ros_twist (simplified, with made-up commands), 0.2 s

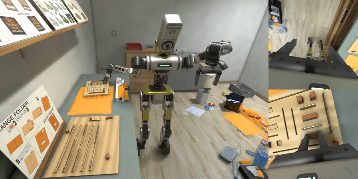R -307 -560 880, 5 -49 -87, -99 -11 0, 31. L 464 156 1226, 0 0 -100, 0 -100 0, 110. Base. Camera 1208 -337 1603, -87 7 -48, 8 100 2

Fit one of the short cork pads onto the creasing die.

right_twist: {linear: {x: 0.000, y: 0.000, z: 0.000}, angular: {x: -0.02, y: 0.00, z: 0.00}}
right_gripper: {position: 0.046}
left_twist: {linear: {x: 0.000, y: 0.000, z: 0.000}, angular: {x: 0.00, y: 0.00, z: 0.00}}
left_gripper: {position: 0.110}
cmd_vel: {linear: {x: 0.000, y: 0.000}, angular: {z: 0.00}}
